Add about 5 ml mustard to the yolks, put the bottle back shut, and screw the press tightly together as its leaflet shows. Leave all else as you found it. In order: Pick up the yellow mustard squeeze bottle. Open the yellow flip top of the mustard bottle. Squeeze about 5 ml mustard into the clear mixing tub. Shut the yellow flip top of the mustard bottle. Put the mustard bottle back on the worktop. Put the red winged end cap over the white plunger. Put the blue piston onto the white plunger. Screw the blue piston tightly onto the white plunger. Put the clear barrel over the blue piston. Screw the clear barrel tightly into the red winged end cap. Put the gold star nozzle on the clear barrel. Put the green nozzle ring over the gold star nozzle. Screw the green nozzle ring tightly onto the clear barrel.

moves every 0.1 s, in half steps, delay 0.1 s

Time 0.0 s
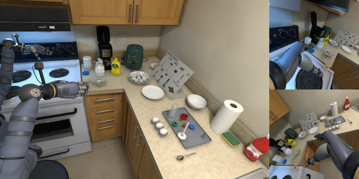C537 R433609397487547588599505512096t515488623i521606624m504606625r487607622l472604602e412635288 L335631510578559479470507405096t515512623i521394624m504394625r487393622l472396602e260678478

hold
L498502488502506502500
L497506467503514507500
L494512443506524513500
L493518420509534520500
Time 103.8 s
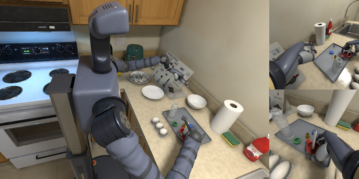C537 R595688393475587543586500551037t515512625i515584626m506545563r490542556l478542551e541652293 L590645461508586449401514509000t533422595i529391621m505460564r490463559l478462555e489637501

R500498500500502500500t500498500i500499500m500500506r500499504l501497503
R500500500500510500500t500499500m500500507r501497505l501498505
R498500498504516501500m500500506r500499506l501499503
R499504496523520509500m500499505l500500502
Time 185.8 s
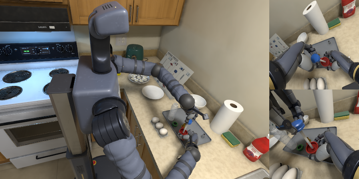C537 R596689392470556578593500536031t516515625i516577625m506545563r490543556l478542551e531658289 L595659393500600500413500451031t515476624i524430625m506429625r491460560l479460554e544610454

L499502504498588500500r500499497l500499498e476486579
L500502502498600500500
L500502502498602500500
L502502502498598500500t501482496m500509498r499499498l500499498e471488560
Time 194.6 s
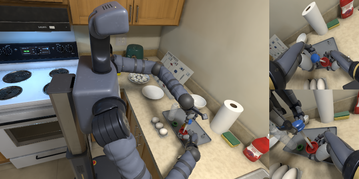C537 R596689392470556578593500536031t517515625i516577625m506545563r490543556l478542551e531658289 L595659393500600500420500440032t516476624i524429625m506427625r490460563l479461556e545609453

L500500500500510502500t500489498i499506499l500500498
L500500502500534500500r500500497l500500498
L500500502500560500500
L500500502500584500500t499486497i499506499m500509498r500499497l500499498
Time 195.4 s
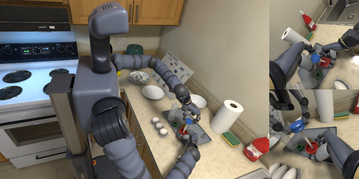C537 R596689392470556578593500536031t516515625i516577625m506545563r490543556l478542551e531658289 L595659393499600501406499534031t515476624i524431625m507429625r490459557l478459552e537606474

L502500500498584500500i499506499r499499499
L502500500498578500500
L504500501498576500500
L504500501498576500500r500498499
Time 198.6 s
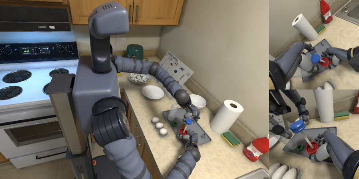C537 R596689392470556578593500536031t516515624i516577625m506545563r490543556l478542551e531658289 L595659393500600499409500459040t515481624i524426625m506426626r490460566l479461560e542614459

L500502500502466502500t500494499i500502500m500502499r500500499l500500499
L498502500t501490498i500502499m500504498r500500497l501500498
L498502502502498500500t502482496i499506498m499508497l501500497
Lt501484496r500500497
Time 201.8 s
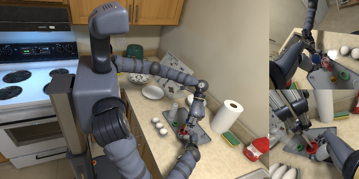C537 R596689392470556578593500536031t516515624i516577625m506545563r490543556l478542551e531658289 L596660393500600501505500600050t515486624i524421625m507421626r490459560l478460554e539613466

L498498500498414500500l500500504
L498500498498418500500r500499503l500500503
L500500498500420500500r500500502l500500502
L500500500500420502500r500500502
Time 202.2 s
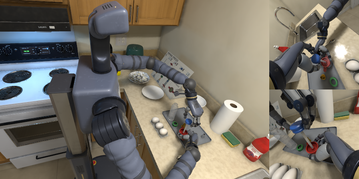C537 R596689392470556578593500536031t516515624i516577625m506545563r490543556l478542551e531658289 L595660393500600500445500583050t515486624i524421625m507420626r490459564l478461558e535609477

L498500500500420502500
L500500500500418500500r500500501l501500501
L502500498500414500500
L502502498500406500500
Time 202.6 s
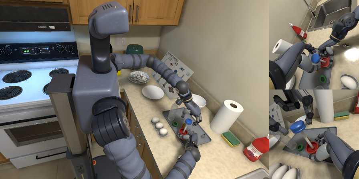C537 R596689392470556578593500536031t516515624i516577625m506545563r490543556l478542551e531658289 L595659393499600500407500535050t515486624i524421625m507420626r490460566l479461559e536608475

L500502498502400500500
L500500498502398500500
L502500498502402500500t500495500i500505500m499505500
L500500498502416502500t500488500i500512500m499512500e523510423
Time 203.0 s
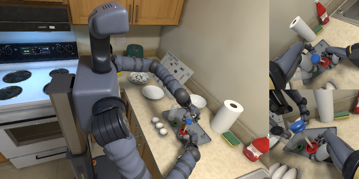C537 R596689392470556578593500536031t516515624i516577625m506545563r490543556l478542551e531658289 L595659393500600499407500463049t515486624i524422625m507421626r490460566l479461560e542611460

L498500500502436502500t500488500m500512500
L500500502502466500500t500497500i500501500m500502499
Lt501495499i499499500m500502498r500500498l500500498
Lt502487497i499502499m500505497r500500497
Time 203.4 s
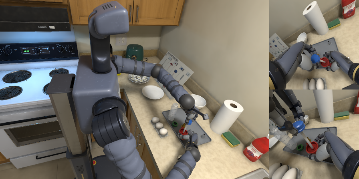C537 R596689392470556578593500536031t516515624i516577625m506545563r490543556l478542551e531658289 L595659393500600499422500437035t515478624i524429625m506427625r490460566l479461559e544612452

Rt501521496i501479496 Lt502485496i499506498m500508497l501500497
Lt501483496i499509498m500511497r500500497
L500500500500512500500i499509498m499512497r500500497l501499497
L500500500500538500500
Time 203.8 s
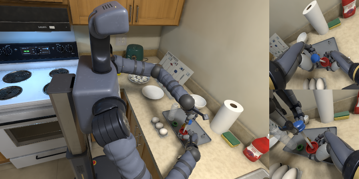C537 R596689392470556578593500536031t516515625i515577625m506545563r490543556l478542551e531658289 L595660393500600500420500440031t516476624i523430625m506428625r490460562l479461556e544612453

L500500502500566500500r500500497l500500498e485488561
L500500502500588500500t500482496l500500498
L500500502500600500500t500482495m500510497r500499497l500500498e470488583
L500500502498604500500
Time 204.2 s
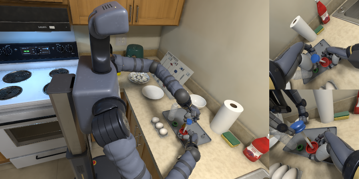C537 R596689392471556578593500536031t517515625i515577625m506545563r490543556l478542551e531658289 L595660393500600500400500497031t516476624i523431625m506429625r490460559l479460553e540610467

L500500502498598500500r500499498l500499498e471488560
L502500502498590500500e480476544
L504500501498584500500
L504500501498580500500r499499499l500499499
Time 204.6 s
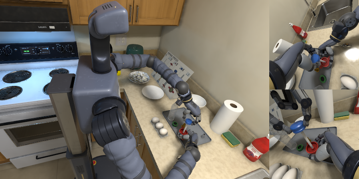C537 R596689392471556578593499536031t517515624i515577625m506545563r490543556l478542551e531658289 L595660393500600501422499562031t516476624i523431625m506429625r490459557l479459551e535606477

L504500501498578500500
Rt499521496 L504500501498578500500
L502500500498580500500
L502502498498584502500
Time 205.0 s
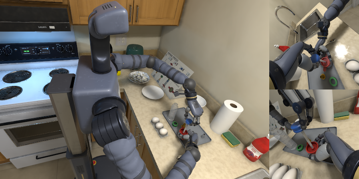C537 R596688392471556578593500536031t516515624i515577625m506545563r490543556l478542551e531658289 L595660393500600501470500595031t516476624i523431625m506429625r490458556l478458551e536610474

L502502498500590502500
L502502498500598500500t499482495r500499499
L501502496498590502500
L501500496500572502500t499485496i500506499m500508498
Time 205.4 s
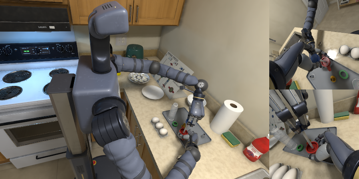C537 R596688392471556578593500536031t516515624i515577625m506545563r490543556l478542551e531658289 L595660393500600500543500590031t515476624i523431625m506429625r490457556l478458551e543612458

L500500498500544502500t500494499i500503500m500504499
L500502498500518502500t500501500i500499500m500499500r500501501
L500502500t500502500i499498500m500498500
L500502502500498500500t500502500i500497500m500497500
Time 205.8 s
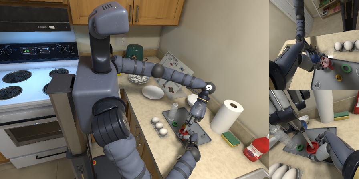C537 R596688392471556578593499536031t516515624i515577625m506545563r490543556l478542551e531658289 L595660393500600499555501584035t516478624i523429625m506427625r490458556l478458551e545611450

L500502500500478500500t500503500i500496500m500496500
Rt498521496 L500500498500454500500t499507500i500493500m500494500r500501502l501502502
L500500500500430500500t499507500i500494500r500501506l501502505e474506579
L500500502500412500500t499506500l500501504
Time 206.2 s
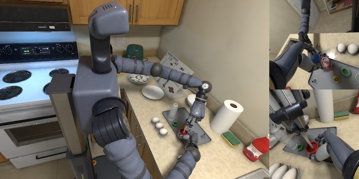C537 R596688392470555578593500536031t516515624i515577625m506545563r490543556l478542551e531658289 L596660393500600500525500597047t516485624i523423625m506422625r490459559l479460553e542612461

L498500502500406500500t499502500l500501503
L498500500498410500500i500499500r500500502l500500502
L500500500498416500500t500499500r500500502e479474549
L500500500500420502500r500500502l500500502e485478532
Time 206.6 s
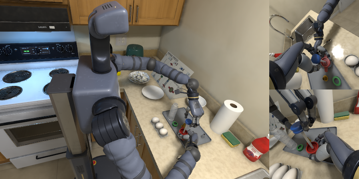C537 R596688392470556578593500536031t515515624i515577625m506545563r490543556l478542551e531658289 L595660393500600500459500591050t515487624i523421625m506421625r490459563l478461556e535609475

L498500498500422502500r500500502e490510513
L500500498498420500500r500500502l500500502
L502500500500418500500
L502500500502414500500l501500502
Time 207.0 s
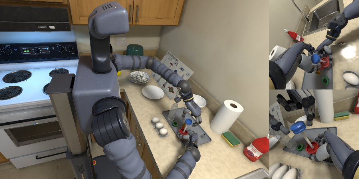C537 R596688392470556578593500536031t515515624i515577625m506545563r490543556l478542551e531658289 L595660393499600500414500552050t515486624i523421625m506421625r490459565l478461558e535611476

L500500498502406500500
L502500498500400500500
L502500498500400500500
L500502498502408500500t500491500i500508500m501509500
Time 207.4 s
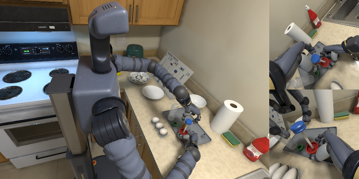C537 R596688392470556578593500536031t515515624i515577625m506545563r490543556l478542551e531658289 L595660393500600498402500482050t515486624i523421625m506421625r490459566l479461560e540614464

L500502500504424503500t500488500i500511500m501512500
L500502500502450502500t500488500i500511500e515500450
L498502500502478502500t500498500i500499500m500500499l500500499
L498502502502494502500t501492498i500500499m499503497r500500498l500500498
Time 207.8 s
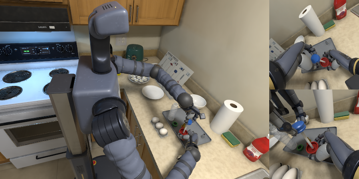C537 R596688392470555578593500536031t515515624i515577625m506545563r490543556l478542551e531658289 L595659392500600499416500446034t515478625i524430625m507428626r490459566l479461560e543615454

Lt502485496i499504499m499507497r500500497l500500497
Lt502485496i499507499m499509497l501500497
Lt501484496i499510498m500512497r500500497
Lt501484496i499511498m500513497r500500497l501499498
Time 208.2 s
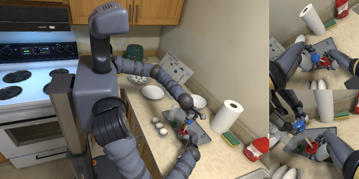C537 R596688392470556578593500536031t515515624i515577625m506545563r490543556l478542551e531658289 L595660393500600500416499445032t515475624i523429625m506427625r490460562l479461556e543615454

L500500500500510500500i499510498l500500498
L500500500500534500500r500500497l500500498
L500500500500560500500t501483496l500500498
L500502502498582500500
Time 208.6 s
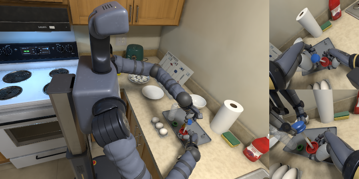C537 R596688392470555578593500536031t515515624i515577625m506545563r490543556l478542551e531658289 L595660393500600500405500468031t516476624i523430625m506428625r490460559l479460554e541614460

L500502502498594500500m500511497r500499498l500499498e471488577
L500500502498596500500
L502502502498594500500
L502502500498590500500t500482495i499508498r500499498l500499499e480486542
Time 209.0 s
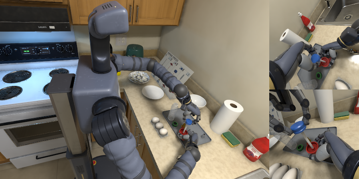C537 R596688392470556578593500536031t515515624i515577625m506545563r490543556l478542551e531658289 L595660393500600500407500538031t516476624i523430625m507429625r490459558l478459552e535612474

L502500500498586500500e490476525
L502500500498582500500
L504502501498578500500r499499499
L504502501500580500500
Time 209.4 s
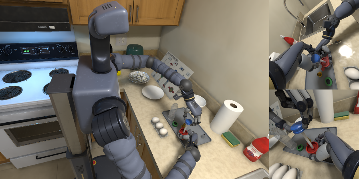C537 R596688392470556578593500536031t515515624i515577625m506545563r490543556l478542551e531658289 L595660393500600500447500585031t516477624i523431625m507429625r490458556l478459551e535610477

L502502500500584500500
L502502498500586502500
L502502498500592502500
L502502498500592502500
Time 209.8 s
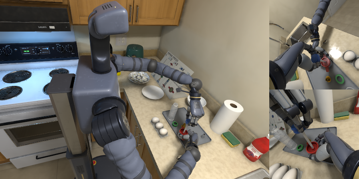C537 R596688392471556578593500536031t515515624i515578625m506545563r490543556l478542551e531658289 L595660393500600500518500598031t516477624i523431625m507429625r490458556l478459551e540613465

L502502498500578502500
L500500498500556500500t499489497i499505499m500506498
L500502498500528500500t500498500i500501500m500501500
L500502500t500501500i500499500m500499500
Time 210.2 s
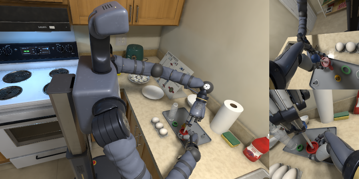C537 R596688392471555578593500536031t515516624i515578625m506545563r490543556l478542551e531658289 L596660393501600499550500587032t516477624i523430625m507429625r490458556l478459551e544612452

Lt500502500i500497500m500497500
L500502500502490502500t500503500i500496500m500496500
L500502500500468502500t499506500i500493500m500494500r500501501l500501501e491504537
L500500500500442500500t499507500i500493500m500494500r501503503l500501504
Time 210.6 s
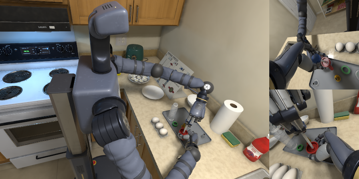C537 R596688392470555578593500536031t515515624i515577625m506545563r490543556l478542551e531658289 L596660393500600500540500592041t516482624i524426625m507424626r490458556l478459551e543612456

L499500504500418500500t499506500r500502506l500501503
L497500504500408500500t499502500r500501505l501502506e466498584
L498500502500410500500l500500503
L500498498498416500500r500500502l500499503
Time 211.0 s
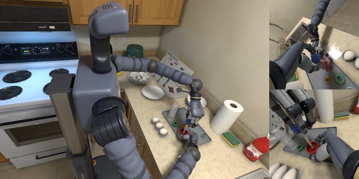C537 R596688392470556578593500536031t515515624i515577625m506545563r490543556l478542551e531658289 L595660393500600501477499597050t515486624i524421625m507420626r490460562l478461557e537612472

L501500496498420500500r500500502l501500502
L500498498500422500500r500500502l501501502
L498500500500422500500r500500502l501501502e497492508
L500500500500420500500r500500502
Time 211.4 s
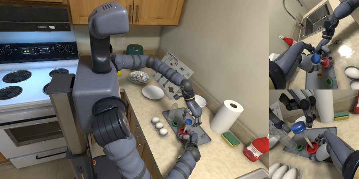C537 R596688392470556578593500536031t515515624i515578625m506545563r490543556l478542551e531658289 L595660393500600500421500562050t515486624i524421625m507420626r490460564l479461559e535608477

L500500500500416500500
L502500498500410500500
L502500498500404500500
L502500498500400500500e533508426
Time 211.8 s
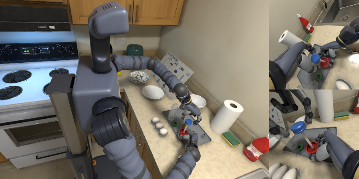C537 R596688392470556578593500536031t515515624i515577625m506545563r490543556l478542551e531658289 L595660393500600499400500507050t515486624i524421625m507420626r490460565l479461560e538611470

L502502498502400500500t500497500i500503500m500504499
L500502498502414502500t500488500i500511500m500512499
L498502500502432502500t500488500i500512500m500512500
L500500502502460502500t500498500i500501500m500501500e512498459
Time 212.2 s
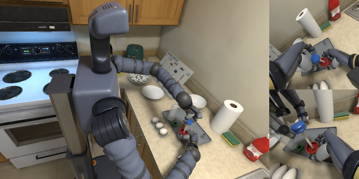C537 R596688392470555578593500536031t515515624i515577625m506545563r490543556l478542551e531658289 L595660392500600499416500446034t515478624i524429625m507428625r490460565l479461560e543613455

Lt501496499i500499500m499501499r500499499l500500498
Lt502488497i499502499m499504497r500500497
Lt502483495i499507498m499508497l501500497
Lr500500497
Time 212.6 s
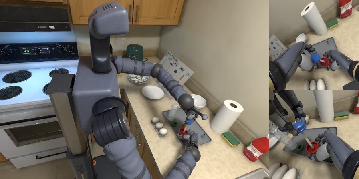C537 R596688392470556578593500536031t515515624i515577625m506545563r490543556l478542551e531658289 L595660393500600499419499441032t516475624i523428625m506427625r490460563l479461558e544612453

Rt501522496i503478495 L500500500500512500500t501479495i499512498m500513497r500500497l501499497
L500500500500538500500t500486497i499509499m500510498
L500498502500568500500i499508499r500500497l500500498
Rt500523495i502477495 L500500502500592500500r500499497l500500498e474486579
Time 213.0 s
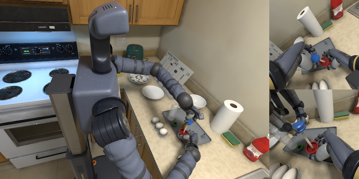C537 R596689392470556578593500536031t516515624i516577625m506545563r490543556l478542551e531658289 L595660392499600500403499474031t516476624i523430625m506428625r490460560l479460555e542612460

Rt500524495i501476495 L500500502498604500500t500482495i499508498m500510497l500500498
Rt500525495 L500502502498606500500t500479494i499509498m500511497r500499498l500499498
R498506500 L500502502498602500500t500477493i499510497m500512496r500499498l500499498e474480557
R500510500 L502506500498590500500
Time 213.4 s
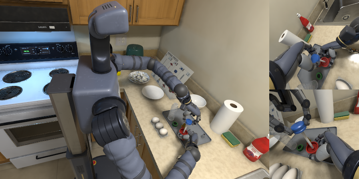C537 R596688392471556578593500536030t515516624i515577625m506545563r490543556l478542551e531658289 L595660393499600501409499542031t516475624i523430625m506428625r490459557l478459552e536608475

R500514500t500523496i503477495 L504510501498580500500r500499499
R498516498 L504512501498576500500i499509498r499499499l500499499
R498518500 L504514501498576502500
R498520500 L504514501498574502500
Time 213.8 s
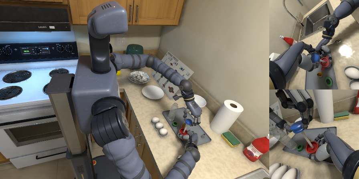C537 R596689392471555578593499535030t517516625i516578625m506545563r490543556l478542551e531659290 L595660393500600500448500585030t516476624i523431625m506429624r490458556l478458551e535608476

L504514499498566502500
L505514497500558502500
Rt497524495i501475495 L503514496500556502500t496477493m500510497r500499500e518510462
L503512496500558502500
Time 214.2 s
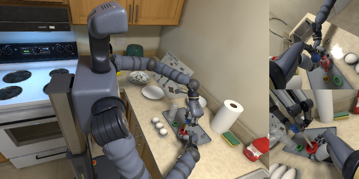C537 R596689392471555578594499535030t518516625i516577625m506545563r490543556l478542551e531659290 L595661393500600500496500600029t520475624i523431625m506430624r490457556l478458551e538612470

L503510496500558502500t493477493
L503510496500554502500
L501510496500546502500
R495518503t496523495i502476495 L501510496500534502500t492478493m501509498
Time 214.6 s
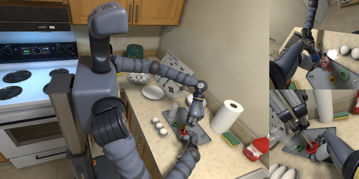C537 R596689392471555578594498535030t518516625i516577625m506545563r490543556l478542551e531659290 L596661393500600500528500596029t520475624i523431625m505430624r490457556l478458551e542612460

hold
L500510498500506502500t491478493i500508498
hold
hold
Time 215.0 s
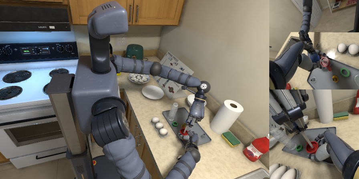C537 R596689392471555578594498535030t517516624i516578625m506545563r490543556l478542551e531659290 L596661393500600500535500594029t518475624i524431625m506430624r490457556l478458551e543612458

hold
R493508503t496522496i502477495 Lt491479494i499507499m501509498
R493500503 Lt495485496i499505499m500506498
R495500503 Lt498495499i500502500m500503499
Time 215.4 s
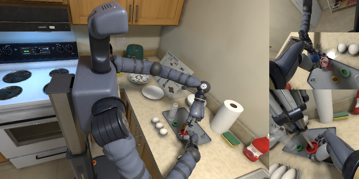C537 R596688392471556578594499535030t514516624i515578625m506545563r490543556l478542551e531658289 L596661393500600500535500594030t515475624i524432625m507429625r490457556l478458551e543612458

Rt499520496 Lt503501500i500499500m499500500
R495504503 Lt503502500i500498500m500499500
Lt502503500i500496500m500497500
Rt501520496i502477495 Lt500504500i500495500m500496500
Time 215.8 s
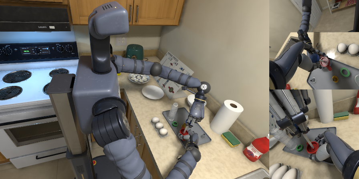C537 R596688392471556578593500536030t513516624i515578625m506545563r490543556l478542551e531658289 L596662393500600500535500594034t518478624i524429625m506428625r490457556l478458551e543612457

L498500498500500500500t498507500i500494500m500495500r500502503l501502502
L498500500i500495500m500496500r500502506l500501503
Lt498504500i500496500r500501504l501502506
Lm500498501r500500503l500501503
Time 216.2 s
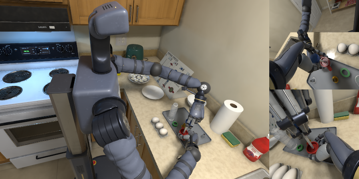C537 R596688392470556578593500536030t513516624i515578625m506545563r490543556l478542551e531658289 L595662393500600500535500593046t516485624i524423625m506423625r490459561l478460554e543612457

Rt502521497 L500498500t499503501i500496501m500496501r500500502l500500502
L500490500l500500502
L500480500r500500502
L500474500r500500502
